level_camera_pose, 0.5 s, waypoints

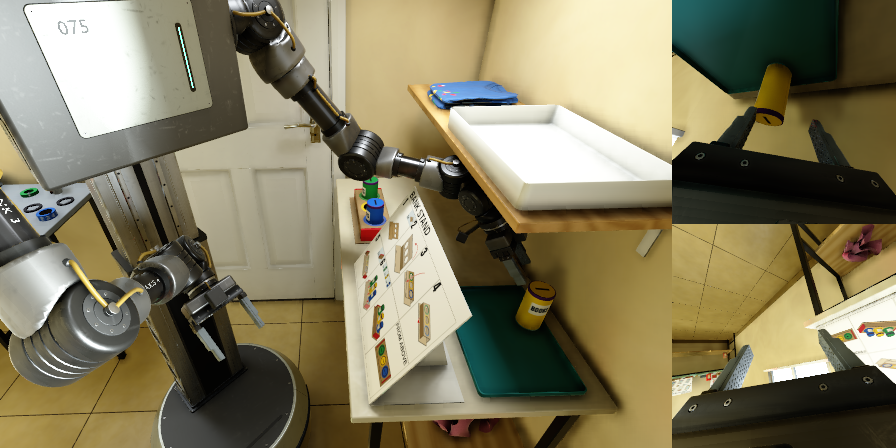R -207 605 454, 60 64 -49, 64 0 77, 91. L 432 565 611, 53 78 -34, 51 2 86, 74. Base. Camera 700, -1 57 82, 100 1 0
R448651364560564451564500577091 L608641403553578466551502586074 B500500500

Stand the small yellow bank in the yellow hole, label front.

L608642398552580471548501588074
